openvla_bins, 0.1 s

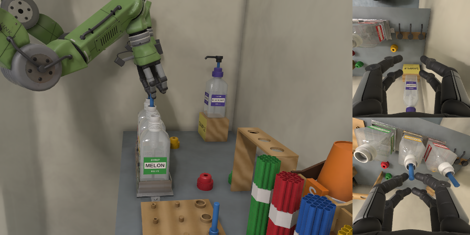R -59 -80 828, 27 88 40, -41 -27 87, 12, tips 18 -13 146, 18 15 147, -18 8 145, -18 -8 145. L -95 -176 1103, 16 94 30, -16 -27 95, 36, tips 18 26 147, 18 -26 146, -18 -26 146, -18 26 146. Base. Camera 1156, 5 -96 -27

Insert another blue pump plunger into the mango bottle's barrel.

129 121 125 128 128 128 48 128 126 128 128 130 128 128 132 128 128 124 128 128 128 128 128 128 128 74 128 128 128 128 128 128 128 128 128 128 128 128 128 128 128
